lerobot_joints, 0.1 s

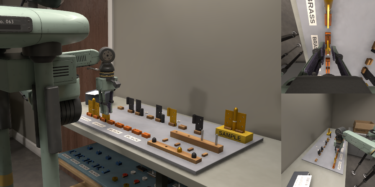R joints -87 102 74 120 71 97 60, 585 168 74, 0 0 -100, 99 -10 0, 21. Torso joints 619. Base. Camera -294 -798 425, 74 64 -21, 66 -75 2
{"j1.pos": -87.4, "j2.pos": 102.5, "j3.pos": 74.2, "j4.pos": 120.1, "j5.pos": 71.3, "j6.pos": 96.9, "j7.pos": 60.3, "grip.pos": 17, "t1.pos": 619.0, "forward.pos": 0.0, "left.pos": 0.0, "turn_left.pos": 0.0}

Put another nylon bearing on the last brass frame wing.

{"j1.pos": -87.4, "j2.pos": 103.2, "j3.pos": 73.1, "j4.pos": 119.4, "j5.pos": 70.2, "j6.pos": 97.6, "j7.pos": 60.5, "grip.pos": 17, "t1.pos": 619.1, "forward.pos": 0.0, "left.pos": 0.0, "turn_left.pos": 0.0}
